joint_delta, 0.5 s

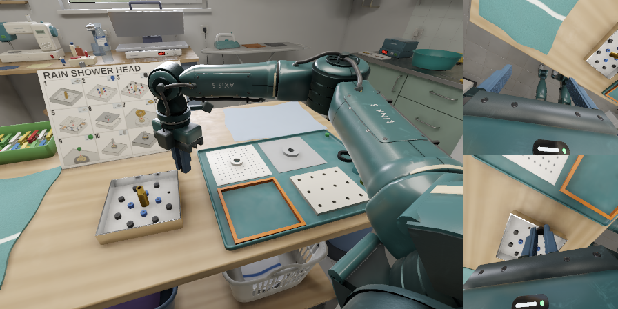R joints 102 37 -100 87 -81 87 -62, 516 -189 103, 0 -1 -100, -93 -35 0, 13. L joints 119 44 -98 87 -70 103 -136, 481 244 254, 0 0 -100, 0 -100 0, 110. Torso joints 378. Base. Head -35 36. Camera 101 -49 442, 67 -46 -59, -57 -82 0

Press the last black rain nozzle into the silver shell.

R439403491395474455499487 B500500500
